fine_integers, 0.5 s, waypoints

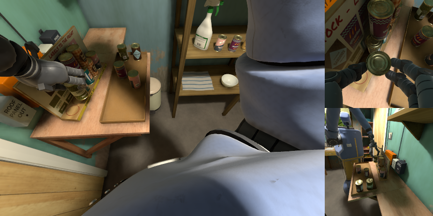R 565 146 149, 51 -8 -86, -13 -99 2, 42, tips 0 -35 176, 15 33 178, -15 25 178. Base. Camera 117 -30 500, 49 -23 -84, -42 -91 0
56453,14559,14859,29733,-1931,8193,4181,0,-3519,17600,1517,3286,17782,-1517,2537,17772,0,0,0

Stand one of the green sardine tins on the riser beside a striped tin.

57751,17342,12572,30437,3156,8855,2712,0,-1579,17031,1517,1703,17389,-1517,1092,17305,-4,-7,-1
